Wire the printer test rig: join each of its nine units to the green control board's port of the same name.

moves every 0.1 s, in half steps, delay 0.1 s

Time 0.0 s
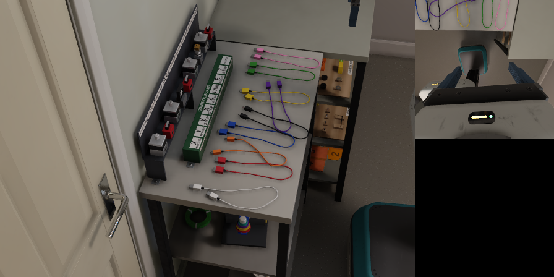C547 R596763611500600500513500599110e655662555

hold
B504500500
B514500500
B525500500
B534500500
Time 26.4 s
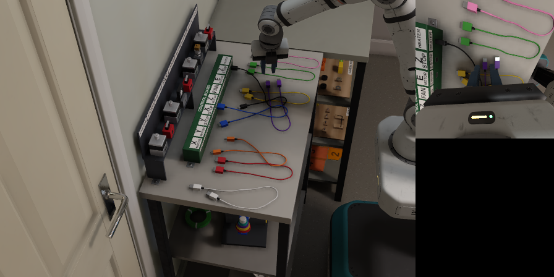C547 R536818612499598518600500506022e606711568

R497544488500510500500
R501546492
R500538496
R500526500
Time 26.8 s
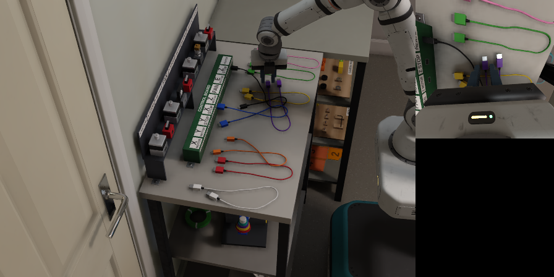C547 R535827610500598518600500500022e602714569

R500518500
hold
R500502500
hold
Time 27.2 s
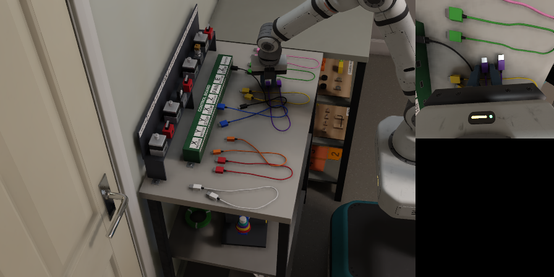C547 R535830610500598518600500500022e600714570

R500500500500500500478
hold
hold
hold
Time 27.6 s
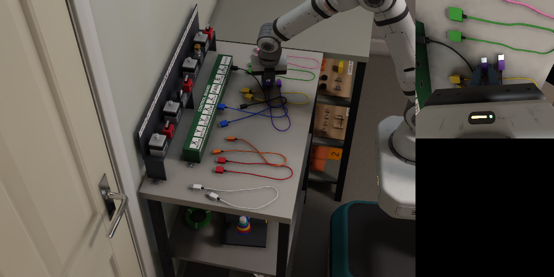C547 R535830610500598518600500500013e600714570

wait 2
R500484500
R500464500500496500500
R500440498502480500500
R497426494504464500500
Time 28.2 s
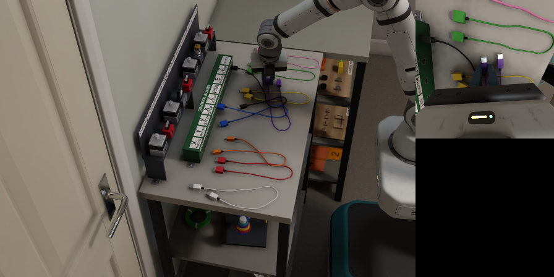C547 R535824610499598518600500506013e604712568

R477432469504452500500
R458452443504444500500
R445478423504444500500
R439492416502446502500
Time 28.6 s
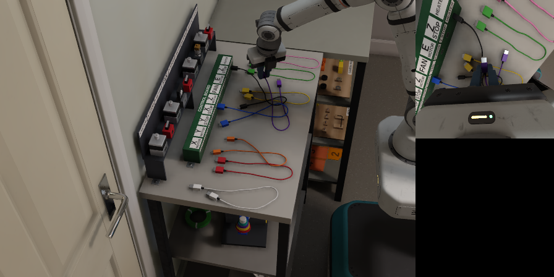C547 R528813599491598520591500542013e608709562

R438500414502448502500
R438502414502448502500
R438500412502448502500
R438498412502448504500
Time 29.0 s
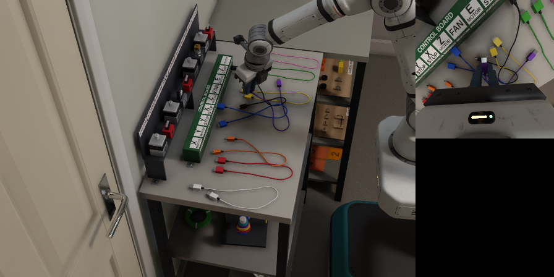C547 R515813581483597517569499573013e604711557

R438500414502448504500
R438500414502450504500
R441502419500452504500
R448506429500456504500
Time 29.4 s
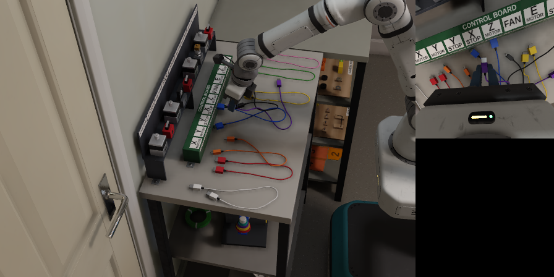C547 R503813564476597510538500592013e598713552

R463518451500470502500
R477532473500484502500
R487542490
R494544499
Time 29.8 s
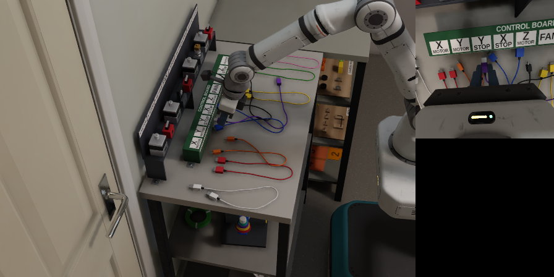C547 R497819556474596506524500597013e592716551

R498538502500500500500
R498528502
R500514500
hold
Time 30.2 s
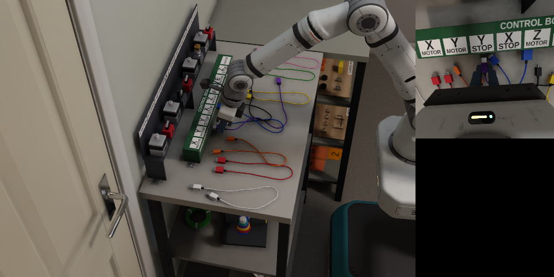C547 R496825557474596506524500597013e589718551

hold
hold
hold
hold
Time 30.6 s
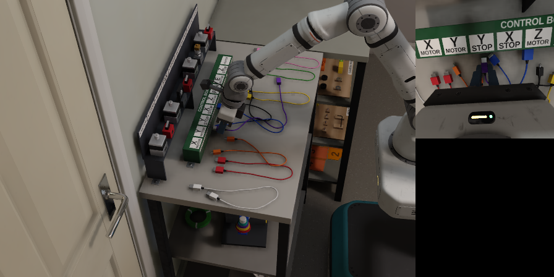C547 R496825557474596506524500597013e589718551

R496500502
R492500503
R489500505
R490500503
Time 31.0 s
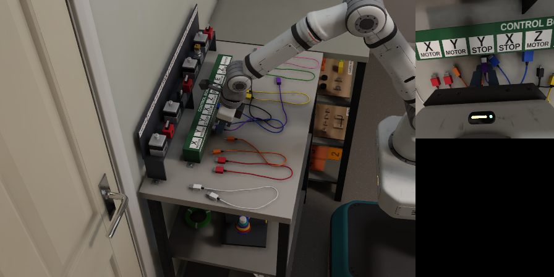C547 R495825557474596506524500597013e588719551

R488498503500500502500
R488500503
R490500503
R485500504502500502500
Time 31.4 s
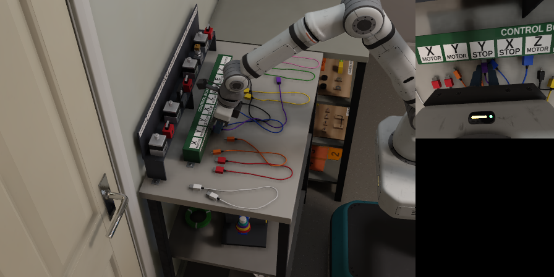C547 R494825557474596506524500597013e587720551

R483500506502500504500
R483500506
R479500506
R477500507
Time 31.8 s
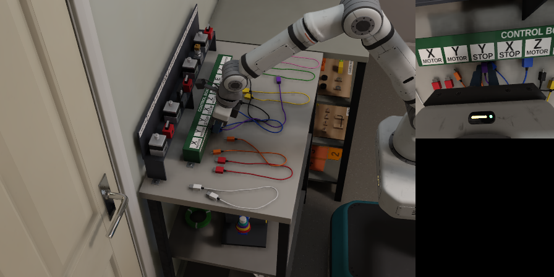C547 R493825558474596506524500597013e586721551

R473500507501500506500
R471500509
hold
hold
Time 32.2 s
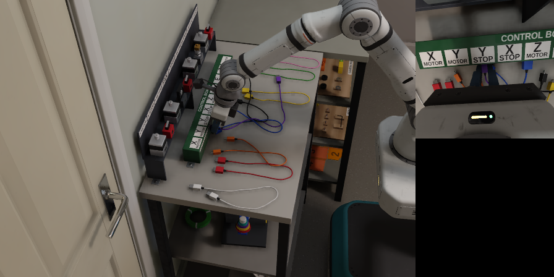C547 R491825558474596506523500597013e585722552

R477500507503502508500
hold
R479500506
R487500505502500504500
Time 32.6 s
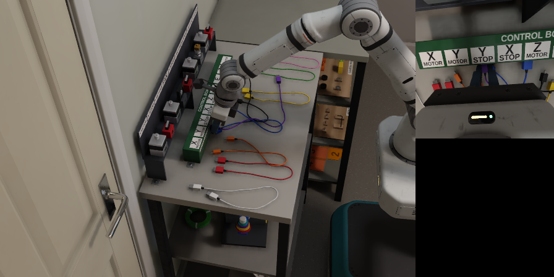C547 R491825558474596506524500597013e585721551

R496500502500500502500
R500498500
R504498498500502500500
R506498499
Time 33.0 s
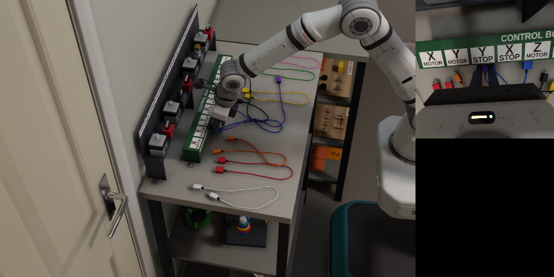C547 R491825558474596506524500597013e586721551

hold
R506498499500500500500
hold
R502498500500500500500
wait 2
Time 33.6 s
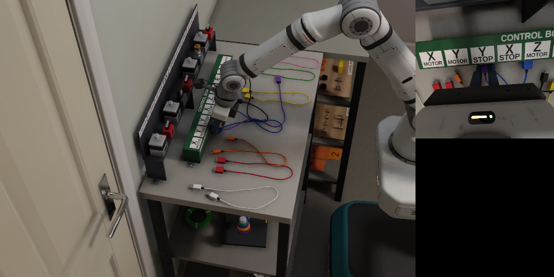C547 R491825558473596506524500597013e586721551

hold
R500498500
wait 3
R500500500500500500510
R500500500500500500506
hold
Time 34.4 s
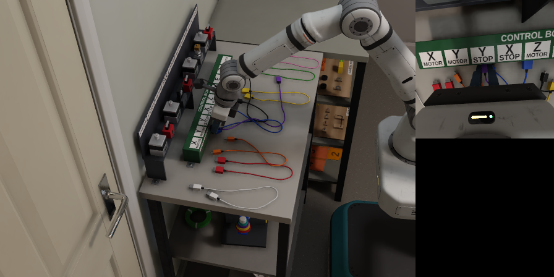C547 R491825558474596506524500597015e585721551

hold
R502498500
R502488500
R504472500
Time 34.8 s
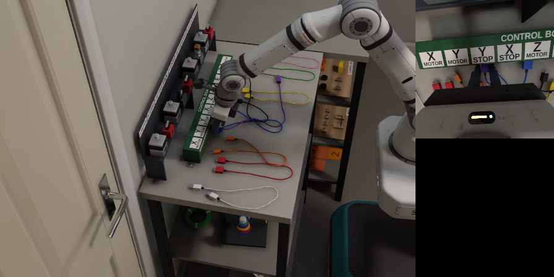C547 R492825558474596506524500597019e586721551

R511456509
R521444529500502498500
R532454556498504496500
R539480581499506494500
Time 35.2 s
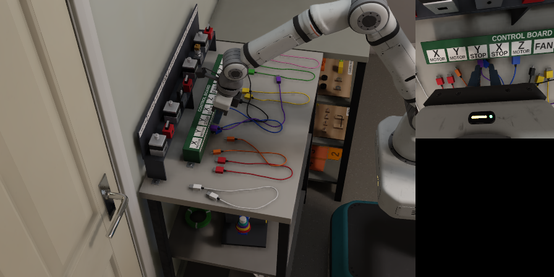C547 R496815564475597507525500597019e592717553

R545502596497508492500
R547508600497508492500
R543506596499506494500
R536506585499506494500
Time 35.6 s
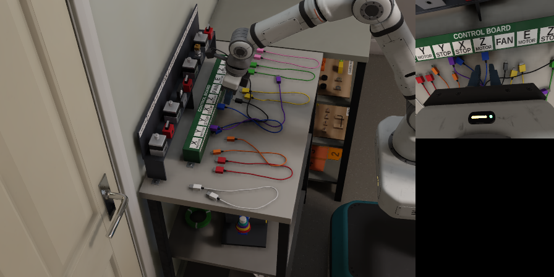C547 R504816584480598506530501595019e595715561

R527506562499504494500
R517504540
R510500521500502498500
R505500509
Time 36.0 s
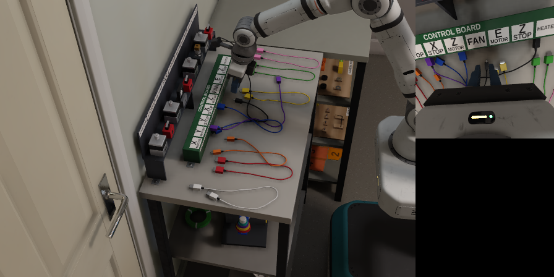C547 R509817593483598505532500595019e596716565

hold
hold
hold
R504510496500502500500
R509522495500504500500
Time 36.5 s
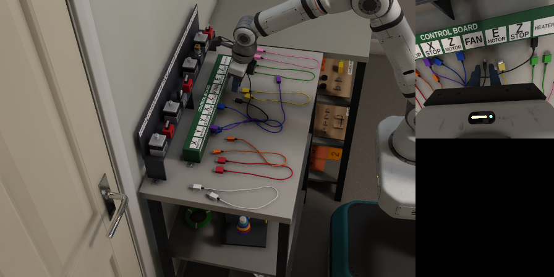C547 R509817593483598506533500594019e596716565

R513538493500506500500
R513546493502506500500
R509546495
R502538498500502500500
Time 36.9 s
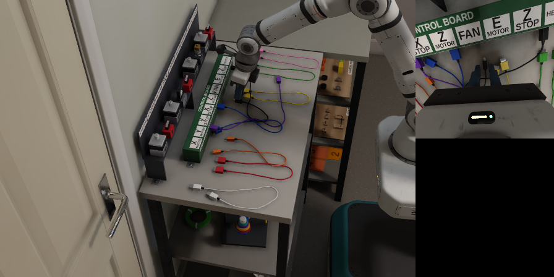C547 R511826592483598507536499593019e594717565

R500528500
R500518500
hold
R500502500
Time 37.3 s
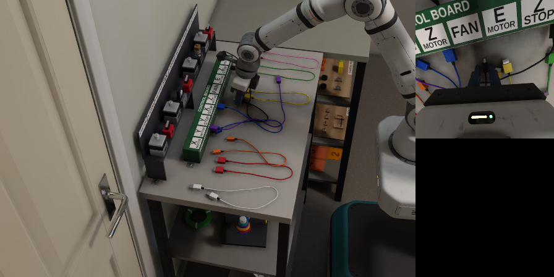C547 R511830592484598507537500593019e592718566

hold
R500500500500500500481
hold
hold
hold
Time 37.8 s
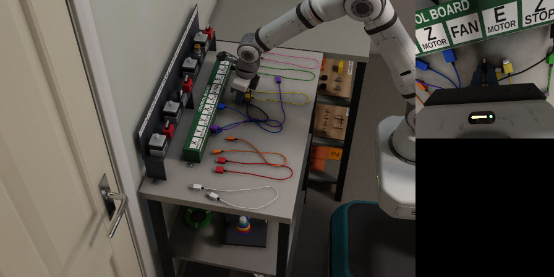C547 R511830592484598507537500593010e592718566

hold
hold
R500482500
R500462500
R500434500500496500500
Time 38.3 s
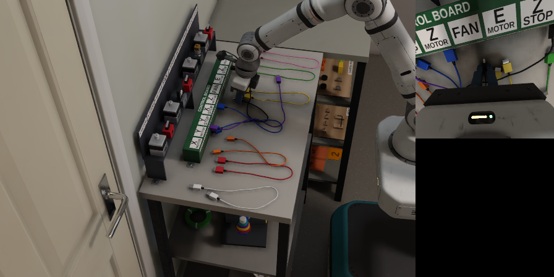C547 R511827592484598507537500593010e593717565

R500414502500494500500
R492402513500492500500
R481404528500490500500
R461436556500490500500
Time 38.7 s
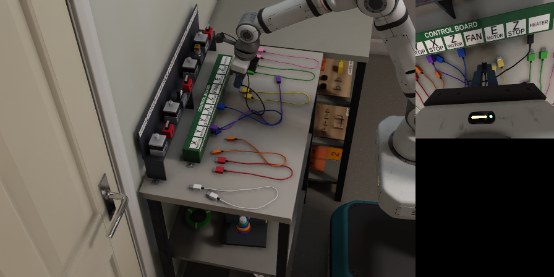C547 R509808595483598506531500595010e599714565

R446470578500490500500
R439494587500492502500
R442502584502492502500
R450506563
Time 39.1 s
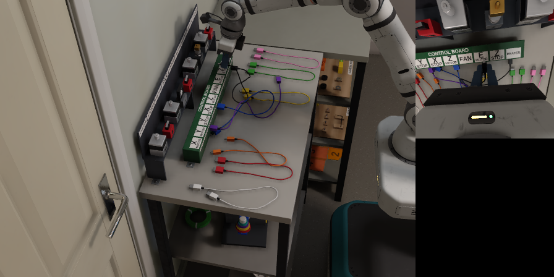C547 R498804611482598504525500597010e589722573

R455512543
R463514522500498500500
R473512511
R486506502
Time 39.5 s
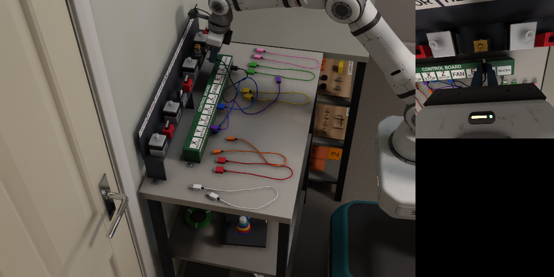C547 R490807617483598504524500597010e582729578

hold
hold
hold
R496500502500500502500
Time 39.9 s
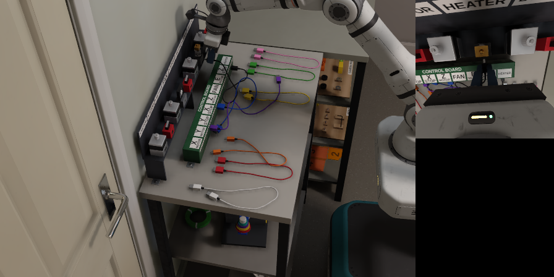C547 R489807617482598505524500597010e582729578

R494498503
R492498503
R490500503
R488500503
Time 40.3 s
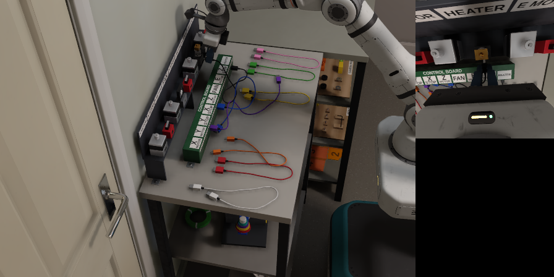C547 R487807618481598504524500597010e581730578

R488500503502500502500
R485500504
R483500504502500504500
R479500506
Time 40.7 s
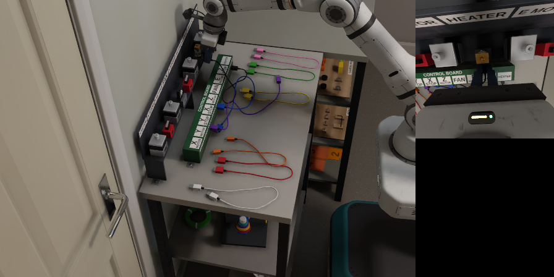C547 R486807618482598505524500597010e579732579

R477500507501500506500
R473500509
R471500509503500508500
R477500507
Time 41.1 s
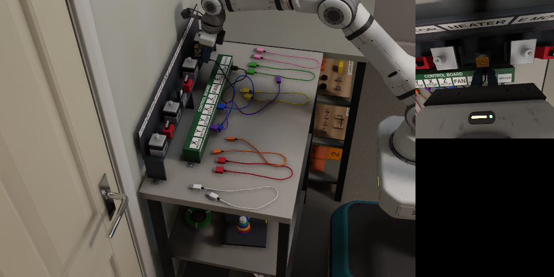C547 R485807618482598504524500597010e578733579

hold
hold
R487500505503500506500
R496498502502500504500
R500498500502500502500
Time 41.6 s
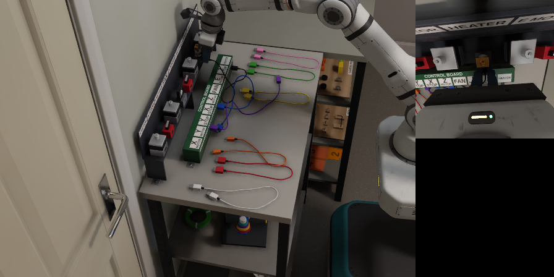C547 R485807618482598504524500597010e578733579

R504498500
R504498500500500500500
hold
hold
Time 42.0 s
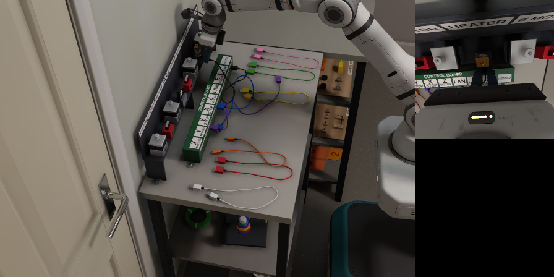C547 R485807618482598505524500597010e579732579

R504498500500500500510
R504498500500500500508
hold
hold
R502498498
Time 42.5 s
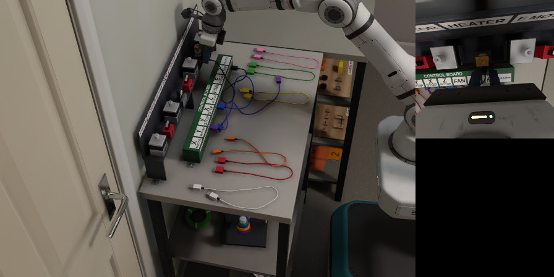C547 R486807618482598505524500597018e579732579

R500484498
R503470494500500500523
R519466476
R540472454
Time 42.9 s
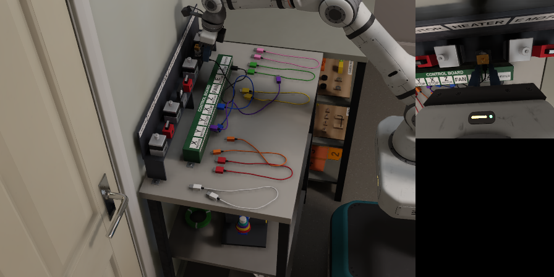C547 R486803617482598504524500597018e581729577

R560478435
R569486424
R572490418
R570490420500500498500
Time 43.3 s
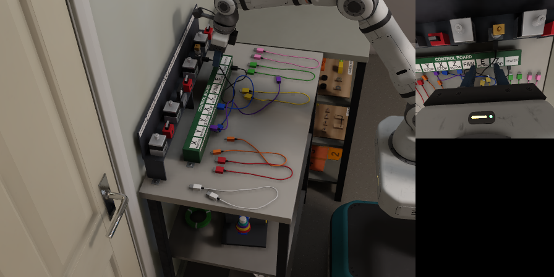C547 R499799604481598505524500597041e595717568

R563492429
R553494440498500498500
R539494456
R523496475
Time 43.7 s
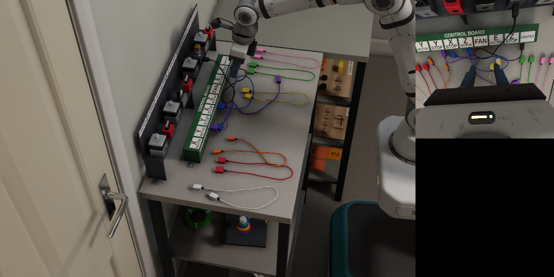C547 R511798590482598505524500597041e606710561

R509498489
R502500496
hold
hold
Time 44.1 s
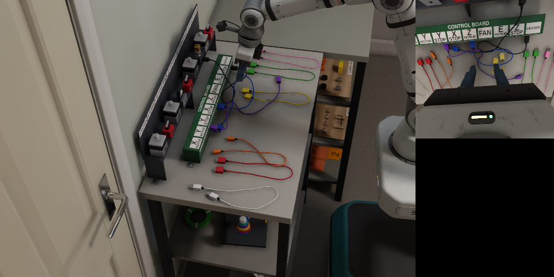C547 R513798587483598504524500597041e607710560

R495504487
R491510471500496500500
R484518450500494500500
R478524433500492500500
R471530420500490500500
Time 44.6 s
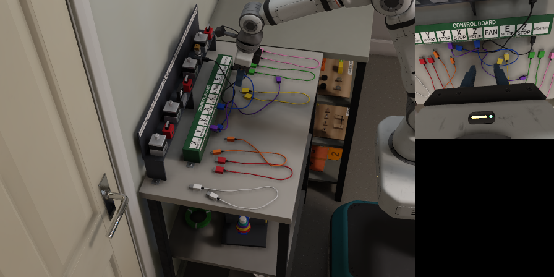C547 R511800580482598504521500598041e605710558

R468534412500488500500
R468536410500488500500
R470538412500488500478
R476544427500490500500
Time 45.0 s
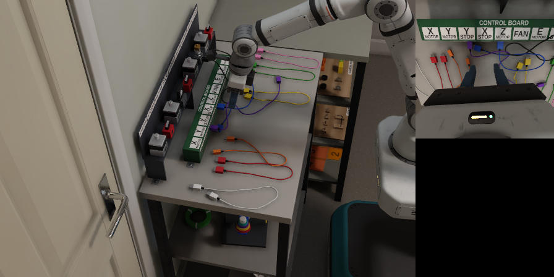C547 R505807562482598503513499599041e598713552

R482546446498492500500
R490538467498494502500
R494524483500496502500
R499510494500498500500
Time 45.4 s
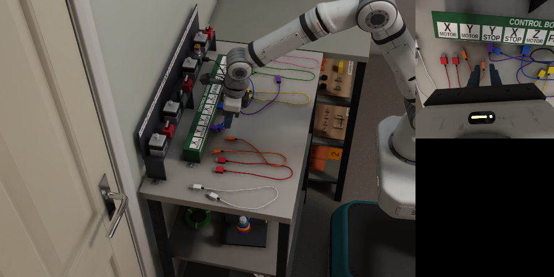C547 R501816552482598501507500600019e593716550

hold
R500500500
hold
hold
R506510501
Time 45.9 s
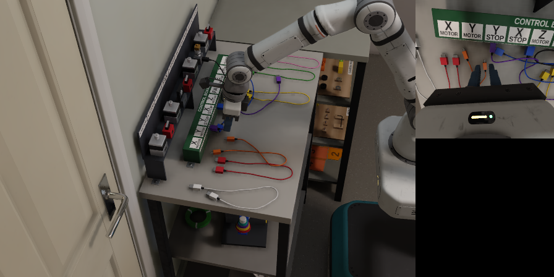C547 R501817551482598501507500600019e593716550

R512522499
R516536498500498500500
R516546498
R510546499
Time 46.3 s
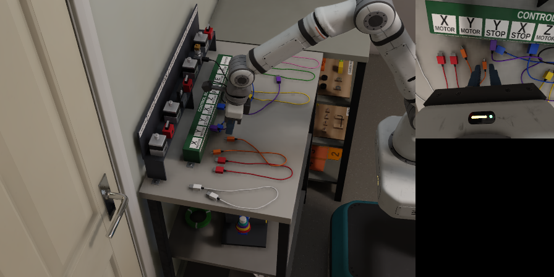C547 R504822551482598501506500600019e592716550

R504538498
R502528500
R502518500
R500508500
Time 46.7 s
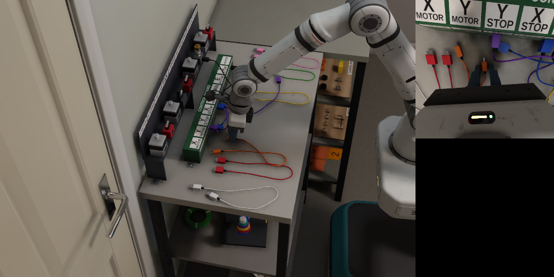C547 R505830551483598501506500600019e589718550

hold
R500500500
R500500500500500500481
hold
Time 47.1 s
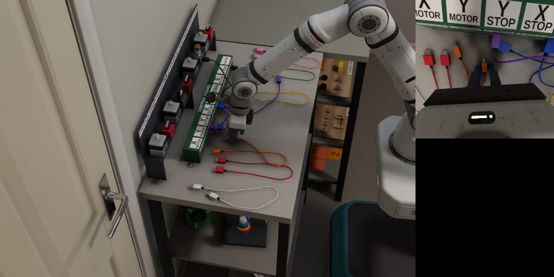C547 R505830551482598501506500600019e589718550

hold
hold
hold
hold
R500484500
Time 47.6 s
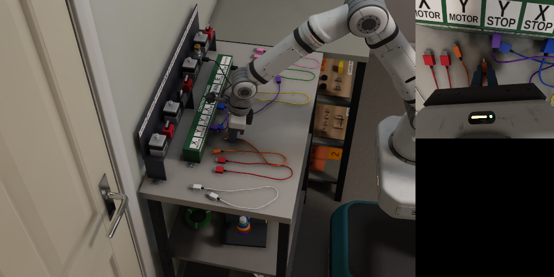C547 R504830551482598501506500600010e589718550

R500464500
R502438502500504500500
R503424510500508500500
R503434543500510500500
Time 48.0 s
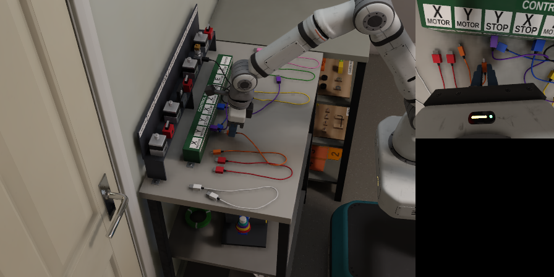C547 R505819552482598502509500600010e594715550

R503456579500512498500
R506482601500512498500
R505494607500512500500
R507498610500512500500
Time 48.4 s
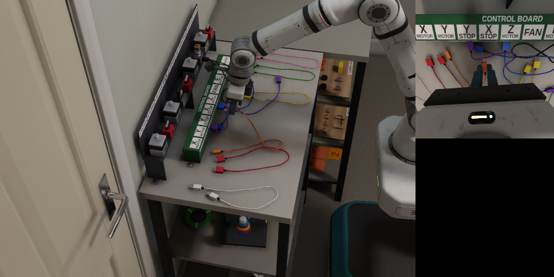C547 R506814570483599503517500599010e597714556

R505502607500510498500
R505512591500508498500
R504526571502506500500
R499542540502504500500
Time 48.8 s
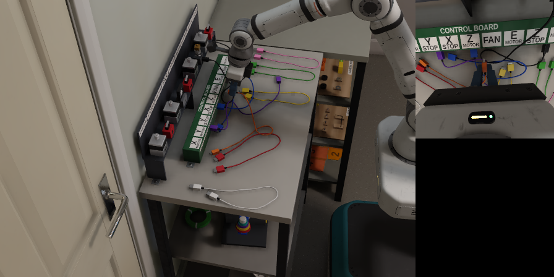C547 R506816589484599503523500597010e594716564

R496554516
R492544503
R490526503
R492508501
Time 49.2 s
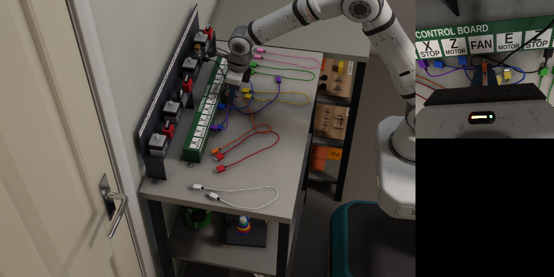C547 R505825592484599504524500597010e590720566

R496504500
hold
hold
R496498502500500502500
R492498501502500504500
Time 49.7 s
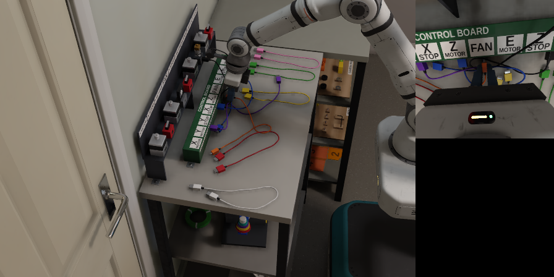C547 R504825592484599504524500597010e589720566

R490500503
R490500503500500502500
R490500503500500502500
R490500503
